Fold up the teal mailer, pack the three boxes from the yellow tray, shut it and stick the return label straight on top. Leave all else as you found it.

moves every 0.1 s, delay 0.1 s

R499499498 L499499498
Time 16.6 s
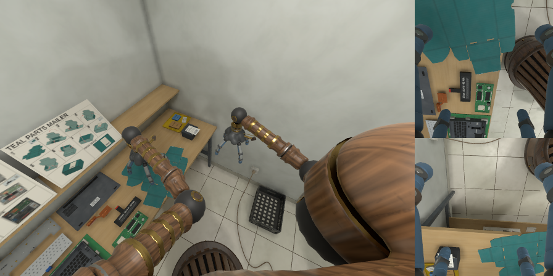C551 R539708400500600500407500464195t500390679i609500679m500609679r391500679e605644320 L412706364500600500593500536195t500610679i610500679m500390679r390500679e483641287 E479550

E510505
E534516
E561529
E576537
E570534
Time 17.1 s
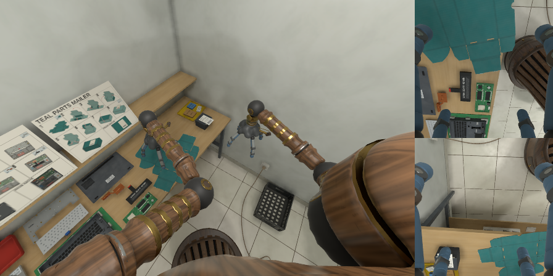C556 R573706389500600500401500484195t500390679i609500679m500609679r391500679e622642297 L442704380500600500599500516195t500610679i610500679m500390679r390500679e495639291 E491556

E546522
hold
hold
hold
hold
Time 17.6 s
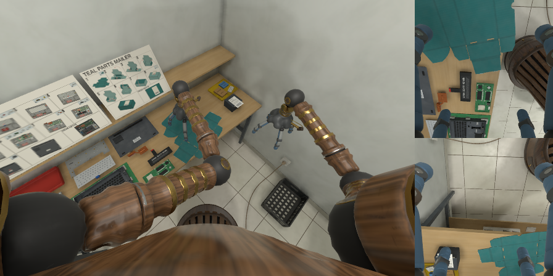C561 R597705376500600500400500500195t500390679i609500679m500609679r391500679e631641277 L466703389500600500600500500195t500610679i610500679m500390679r390500679e505638292 E500560

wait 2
R484510516495509510500 L489505511508510495500
R468521533490518521500 L479510523516521490500
R458524538488520525500 L473512526518524490500
R457521536489520526500 L473509525518525491500
R459518534492520527500 L475506520518525492500
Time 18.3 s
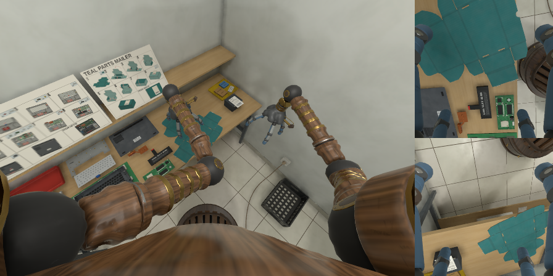C561 R580714391463592487410468531195t500390679i609500679m500610679r391500679e617642296 L458707400517596521593491464195t500610679i610500679m500390679r390500679e495645293 E500560

R460515531494520528500 L477504515517526494500
R460513529497521529500 L478504511515527496500
R459512530499522529500 L478504509513529497500
R459511529502522529500 L478505507511530498500e465504520
R459510526504523528500 L478506504510531499500e466501522
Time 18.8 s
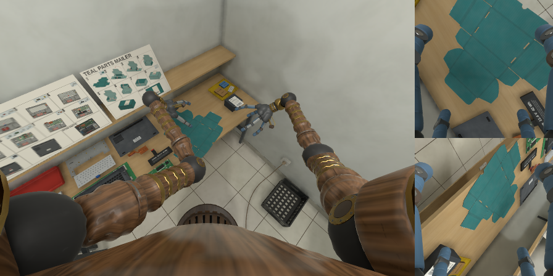C561 R559720408422562501451436559195t500390679i609500679m500610679r391500679e600643309 L448709408536589529565499424195t500610679i610500679m500390679r390500679e477651299 E500560

R461509522506524528500 L479507501508532502500e466500521
R464506518509525527500 L479507498507533505500e466498520
R467505513510527525500 L479508497506534506500e468496518
R471503507510528523500 L477510495505534508500e469496517
R478502499510529520500 L476511494504532510500e473496514
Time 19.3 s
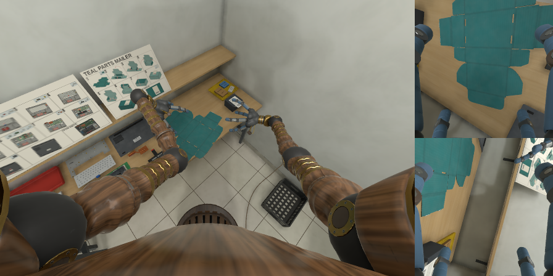C561 R538722421414510550522419555195t500390679i609500679m500610679r391500679e583655301 L436715407543590512498514401195t500610679i610500679m500390679r390500679e459651308 E500560

R486502492509528518500e468531456 L476512493504531511500e477497511
R493502484508526514500e471527454 L476512492503530511500
R497501476506523509500 L477511490501528511500
R499501469505520505500 L478510488501527512500
R501499463505516500500 L478510485500527512500
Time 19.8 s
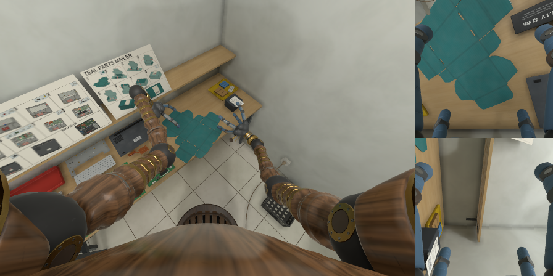C561 R535723415441487580556422529195t500390679i609500679m500610679r391500679e567671271 L424721403528596496446513417195t500610679i610500679m500390679r390500679e449652310 E500560

R501497457504512497500 L478510482499528512500
R500494453504507492500 L479510478498530513500
R498492451505503487500 L479510473497531515500
R498491454506498483500 L482508469497532515500
R498491459506492480500 L486507466497532514500
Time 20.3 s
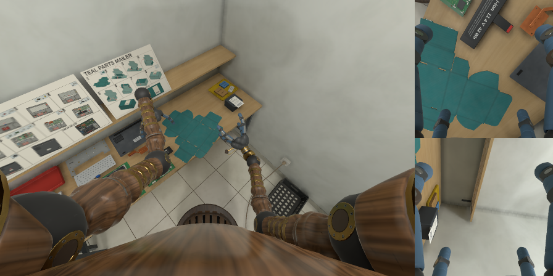C561 R535720390450490586541410514195t500390679i609500679m500610679r391500679e554675240 L410728389494599485406489467195t500610679i610500679m500390679r390500679e445660299 E500560

R499491464505487478500 L491507463497532513500
R499493467503483477500 L496507460497531511500
R499495467501479476500 L501507457498527509500
R498497465499477475500 L506506455500524506500
R501500463497477473500 L511505453502519501500
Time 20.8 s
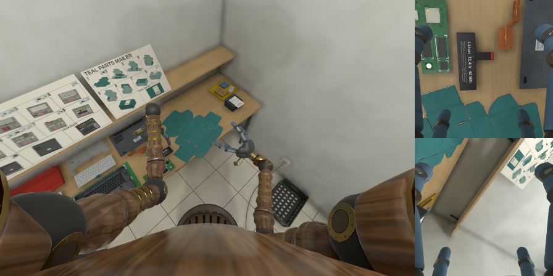C561 R534718372428512568498401515195t500390679i610500679m500610679r390500679e553675230 L407731370469595492406471518195t500610679i610500679m500390679r390500679e441672268 E500560

R503503461495478472500 L515505451503513497500
R507507460492479471500 L519504452504507492500
R510510459490481469500 L524503453504501488500
R514512460489482468500 L528503456503494484500
R516514461489483468500 L531502460501489481500e486497462
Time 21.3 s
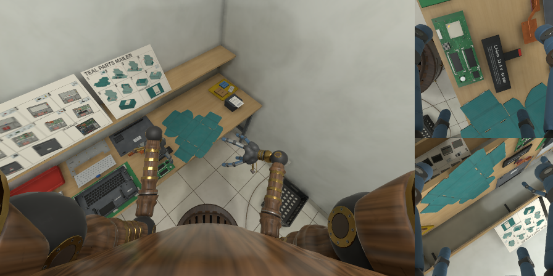C561 R539725347431566531436425515195t500390679i610500679m500610679r390500679e554674226 L420734342483598504406483531195t500610679i610500679m500390679r390500679e432675236 E500560

R519514462489484468500 L534500465500486480500
R520513464489484468500 L536498469498483479500
R521510467490485470500 L535498474496483480500
R520507471491487474500 L533497480495486483500
R513504481494492483500 L522498488496491489500
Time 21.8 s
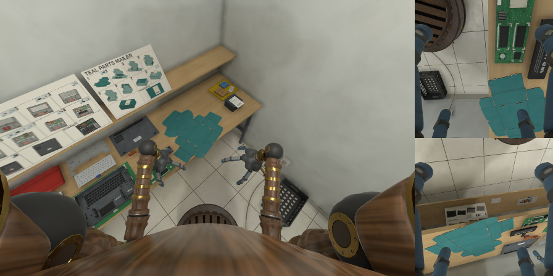C561 R551732327473596503404473502195t500390679i610500679m500610679r390500679e557673222 L441733326516599501401516504195t500610679i610500679m500390679r390500679e430673222 E500560

L508499496498496495500
hold
hold
hold
hold
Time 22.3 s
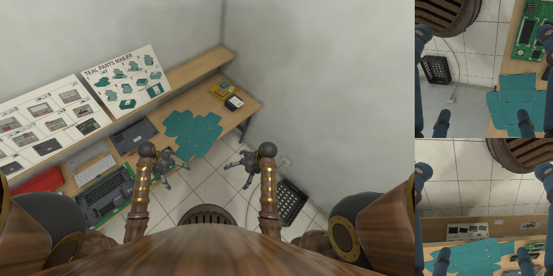C561 R553733326479598500402479500195t500390679i610500679m500610679r390500679e557673222 L443733325521598500402521500195t500610679i610500679m500390679r390500679e430673222 E500560

R500499498
R500500497 L501499498
hold
L500499499
R500499499
hold
B501499502
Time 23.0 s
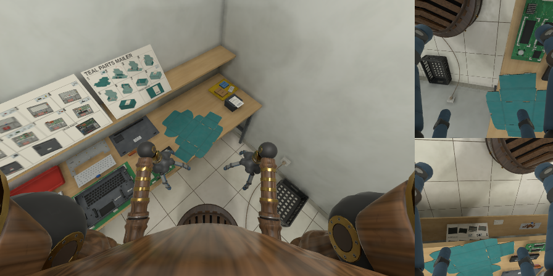C561 R553733325479598500402479500195t500390679i610500679m500610679r390500679e557673222 L443733325521598500402521500195t500610679i610500679m500390679r390500679e430673222 E500560

B506496510
B513490522
B521485534
B528480545
B534476555
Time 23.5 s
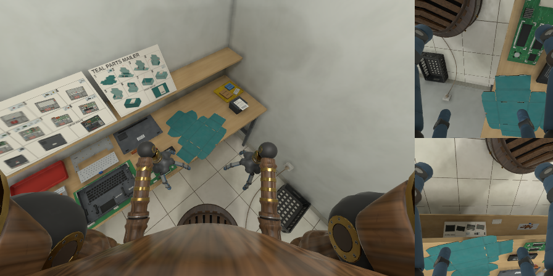C560 R553733326479598501402479500195t500390679i610500679m500610679r390500679e558673223 L443733326521598500402521500195t500610679i610500679m500390679r390500679e431673223 E500560

B539473564
B542471569
B544470573
B545470574
B545471573
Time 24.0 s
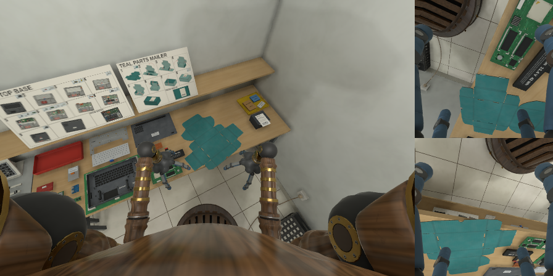C561 R552733326479598500402479500195t500390679i610500679m500610679r390500679e556673222 L443733326521598500402521500195t500610679i610500679m500390679r390500679e429673222 E500560

B542472569
B538474563
B533477555
B527480546
B520485535
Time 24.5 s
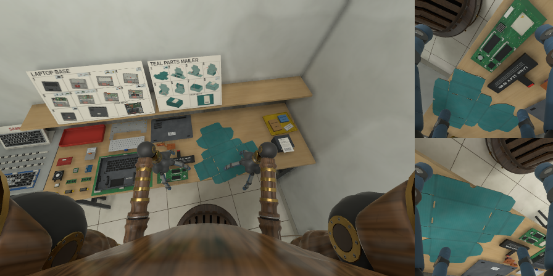C561 R552733324479598500402479500195t500390679i610500679m500610679r390500679e556673220 L443733324521598500402521500195t500610679i610500679m500390679r390500679e429673220 E500560

B513490522
B506495509
B504494503
B507486502
B513474504
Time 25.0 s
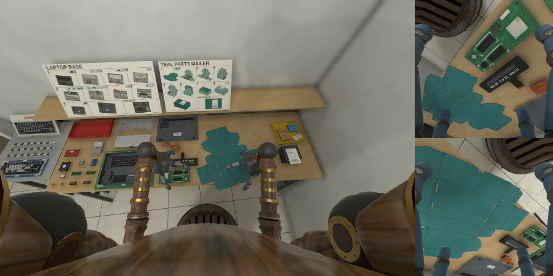C561 R554732325480598501402480500195t500390679i610500679m500610679r390500679e559673222 L444733325521598500402521500195t500610679i610500679m500390679r390500679e432673222 E500560

B519464506
B524456508
B527449509
B529446510
B529446510
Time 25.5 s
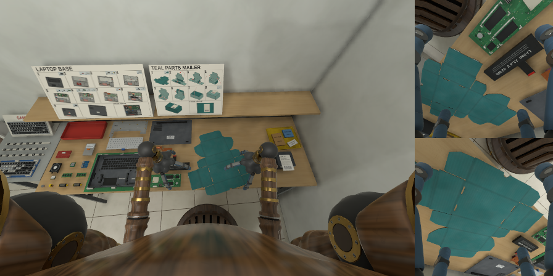C561 R553733325479598500402479500195t500390679i610500679m500610679r390500679e556673222 L443733325521598500402521500195t500610679i610500679m500390679r390500679e430673222 E500560

B528448510
B526451509
B523457508
B518466506
B513476504
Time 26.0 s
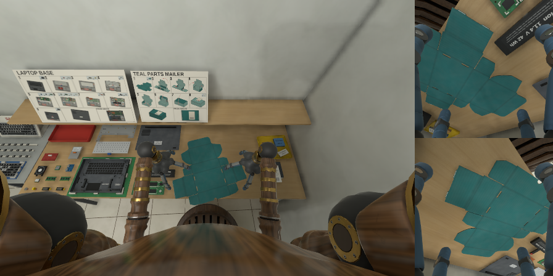C561 R552733325479598500402479500195t500390679i610500679m500610679r390500679e555673221 L442733325520598500402520500195t500610679i610500679m500390679r390500679e428673221 E500560

B507486502
hold
hold
hold
hold
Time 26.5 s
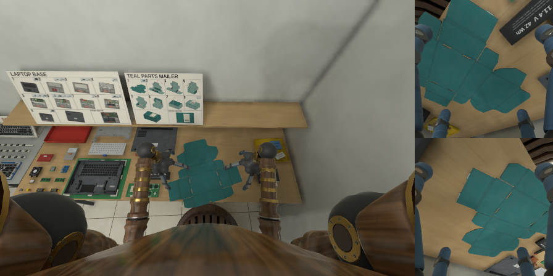C561 R553733325479598501402479500195t500390679i610500679m500610679r390500679e558673222 L443733325521598500402521500195t500610679i610500679m500390679r390500679e431673222 E500560

hold
hold
hold
hold
hold
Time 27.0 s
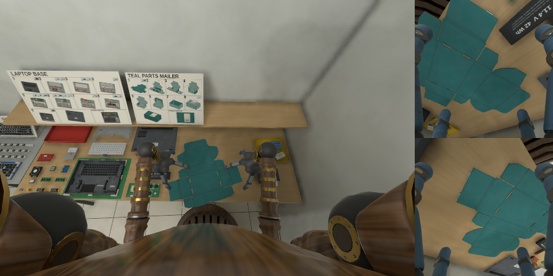C561 R552733325479598500402479500195t500390679i610500679m500610679r390500679e557673221 L443733325521598500402521500195t500610679i610500679m500390679r390500679e430673221 E500560

hold
Lt500495503i497500501m500503501r503500501
Lt500463511i482499507m500518507r518499507
Lt500424510i454497512m499546512r546498512
Lt500395493i429495509m499571509r571497509
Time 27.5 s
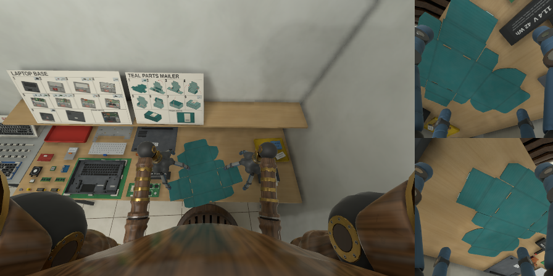C561 R553733325479598500402479500195t500390679i610500679m500610679r390500679e557673222 L443733325521598500402521500148t500574690i594499685m500406685r406499685e430673222 E500560

Lt500399471i434496503m499566503r566497503
Lt500437473i461497499m500539499r539498499
Lt500473484
Lt500493495i501500500m500499500r499500500
Lt500503502i495502493m500505493r505501493
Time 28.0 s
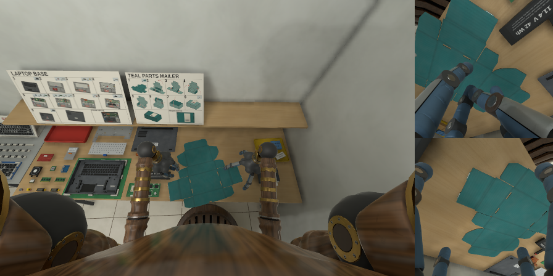C561 R553733325479598500402479500195t500390679i610500679m500610679r390500679e557673222 L443733325521598500402521500000t500477664i533494689m499467689r467496689e430673222 E500560

Lt500511507i495504475m501505475r505502475
Lt500516511i495505453m501505452r505503452
Lt500520513i506504452m501496451r494503452
Lt500521513i510502471m501502462r490502472
Lt500510505m500497484
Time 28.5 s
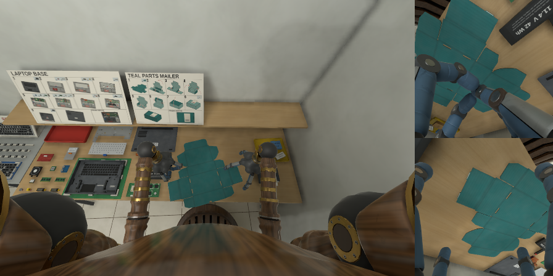C561 R553733325479598500402479500195t500390679i610500679m500610679r390500679e557673222 L443733325521598500402521500006t500496677i529500637m500470637r471500637e430673222 E500560

Li506500497m500495495r494500497
Li503500496r497500496
Rt500505503i497500501m500497501r503500501 Lm500497499
Rt500537511i487501506m500487506r513501506
Rt500576510i460503512m499460512r540502512
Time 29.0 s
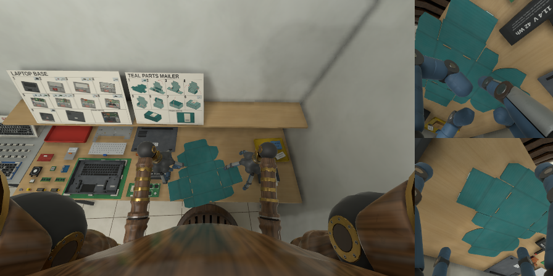C561 R553733325479598500402479500195t500393681i608500679m500608679r392500679e557673222 L443733325521598500402521500014t500500678i534500632m500466632r466500633e430673222 E500560

Rt500605493i435505510m499435510r565503510
Rt500601471i436504505m499436505r564503505
Rt500563472i458503500m500458500r542502500
Rt500527484
Ri498500500m500498500r502500500
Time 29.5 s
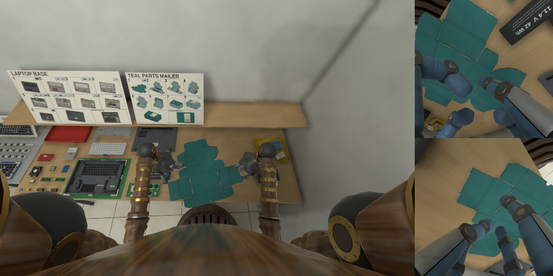C561 R553733325479598500402479500000t500522665i538505690m499538690r462504690e557673222 L443733325521598500402521500014t500500678i534500632m500466632r466500632e430673222 E500560

Rt500497503i493498493m500494493r507499493
Rt500490507i493496475m501493474r507498475
Rt500483511i493495452m501493451r507497452
Rt500477514i505496451m501504451r495497451
Rt500478514i511498468m501500461r489498468
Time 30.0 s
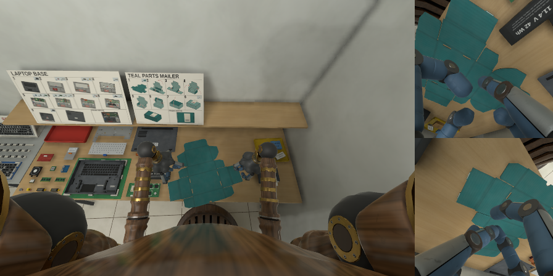C561 R553733325479598500402479500000t500520666i523501655m500535664r477501655e557673222 L443733325521598500402521500014t500500678i534500632m500466632r466500632e430673222 E500560

Rt500491505m500503486
Rt500498501i505500496m500504496r495500496
Rt500498501m500502497
R498505495500500499500 L501505499500500501500
R494517487500500496500 L502517499500500504500
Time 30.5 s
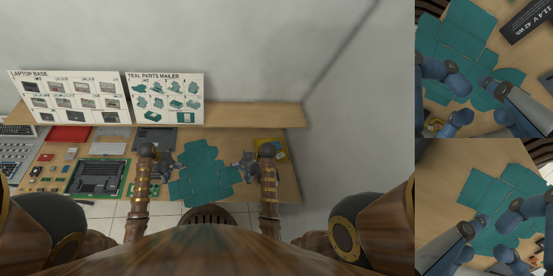C561 R552733325479598501402479500014t500500679i534500632m500534633r466500632e557673221 L443733325520598500402520500014t500500678i534500632m500466632r466500632e430673222 E500560

R490528480500500493500 L503528499500500507500
R488535476500500492500 L503534500501500508500
R487539475500500491500 L504538500501500509500
R487540475501500491500 L504540499501500509500
R489538479501500493500 L504539499501500507500
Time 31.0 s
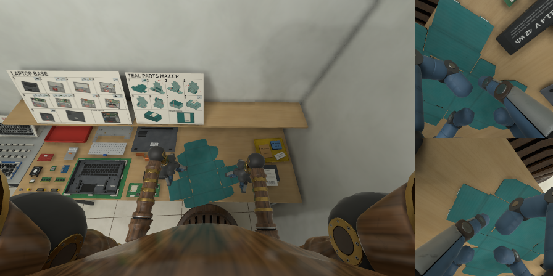C561 R547751314493600499400493500015t500500679i534500632m500534632r466500632e557670210 L444751326507600499400507500014t500500678i534500632m500466632r466500632e430673223 E500560

R492534484501500495500 L503535499501501505500
R495530490500500497500 L503529499501500503500
R498525495 L502524498501500502500
R499520499 L501520499
R499516499501500500500 L500516499
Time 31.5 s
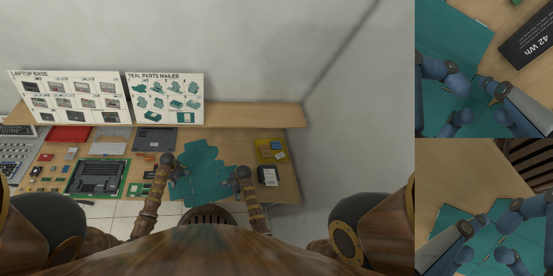C561 R544769308500600499400500500015t500500679i534500632m500534632r466500632e558670210 L445769325500600500400500501014t500500678i534500632m500466632r466500632e431674226 E500560

R500510499 L500510498
R500504499 L500504498
hold
hold
hold
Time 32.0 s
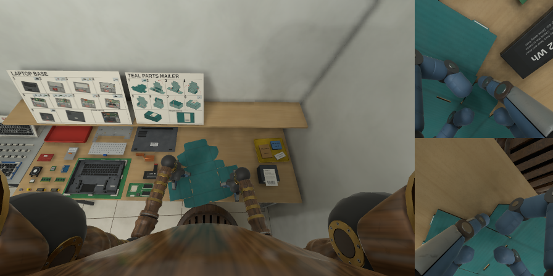C561 R544773308500600500400500500015t500500679i534500632m500534632r466500632e558670210 L445773325500600500400500501014t500500678i534500632m500466632r466500632e431674226 E500560

hold
hold
R501500501
hold
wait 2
R500501499 L500501500
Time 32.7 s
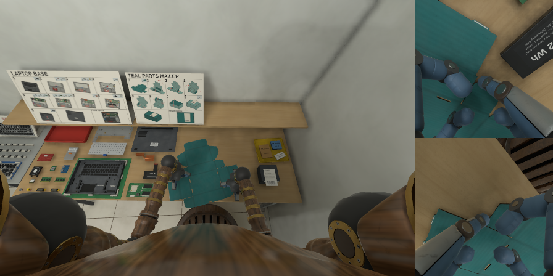C561 R544773308500600500400500500015t500500679i534500632m500534632r466500632e558670210 L445773325500600500400500501014t500500678i534500632m500466632r466500632e431674226 E500560

R500502499 L500502500
hold
L501500499
hold
L500500499
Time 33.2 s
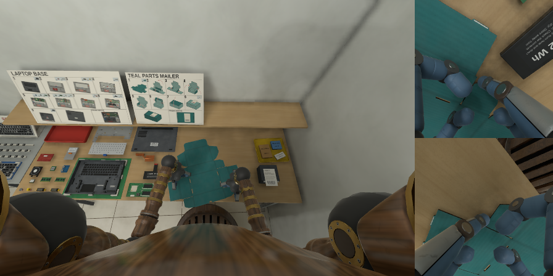C561 R544773308500600500400500500014t500500679i534500632m500534632r466500632e558670211 L446773326500600500400500501014t500500678i534500632m500466632r466500632e431674227 E500560

R499500500 L501500499
R495500503 L506500496t500501501
R491499505 L510499494
R497499503 L511499495
R506500500 L512500498
R511500499 L513500501
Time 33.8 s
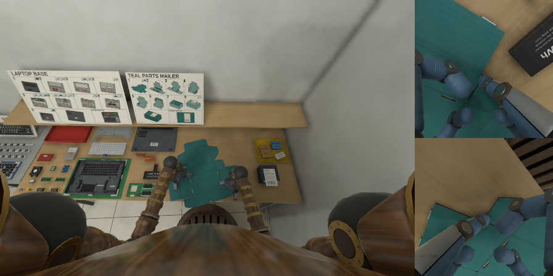C561 R543773310500600500400500500015t500500679i534500632m500534632r466500632e558671212 L450773324499600500400499501015t500501680i534500632m500466632r466500632e431674226 E500560

R512499500 L514501504t500500499
R510500502 L512501510
R506500504 L508500516
R501500506 L505500522t500499500
R499500508 L503500526
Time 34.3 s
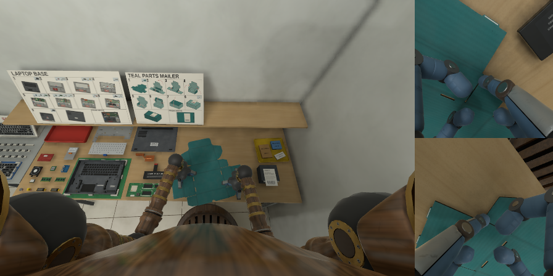C561 R547773312500600500400500500014t500500679i534500632m500534632r466500632e558671214 L455773330500600500400500501015t500501679i534500632m500466632r466500632e433675234 E500560

R497500509 L502500529t500498500
R496500510 L502500530t500499500
R495500510 L503499531t500501500
R495500510 L503499531
R494500510 L502500529t500502501
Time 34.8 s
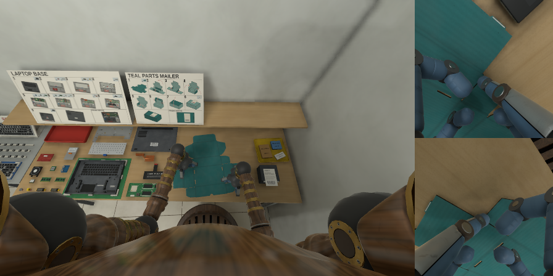C561 R545773317500600500400500500015t500500679i534500632m500534632r466500632e558673219 L456773347500600500400500501014t500499679i534500632m500466632r466500632e439675250 E500560

R494500509t500500499 L501500526t500501501
R494500509 L500499522
R495500508t500501499 L499500519t500502501
R496500506t500502499 L499500513
R498498503t500500501 L500499508
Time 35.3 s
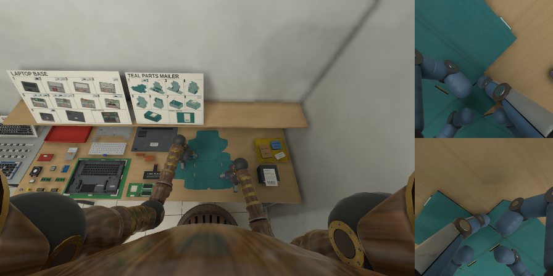C561 R542773322500600500400500500014t500501678i534500632m500534632r466500632e558674223 L456773360500600500400500501014t500499678i534500632m500466632r466500632e442674261 E500560

R502492498t500501500 L497493505
R506487493t500500501 L496485504t500502501
R507488492500500505500 L505479494500500498500
R507493492500500511500t500499500e496498491 L517478481499500496500t500499500
R506496493500500517500 L527481471498500496500
